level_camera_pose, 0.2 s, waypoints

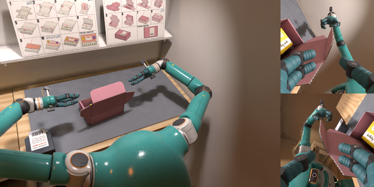R 61 778 913, -77 11 -63, -22 88 43, 38, tips 0 -28 145, 12 27 147, -12 27 147. L -222 773 730, 89 11 45, 30 -88 -38, 39, tips 0 29 145, 12 -27 146, -12 -27 146. Base. Camera 1024, 9 69 72, 99 -13 0
R515694478423511437478588543038t500500500i500500500m500500500 L445693432589511545530412462039t500500500i500500500m500500500 B500500500

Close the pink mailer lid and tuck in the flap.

R518695479416515447499596529040t500499500i500501500m500501500 L443694430583514554525404486040t500501500i500499500m500499500
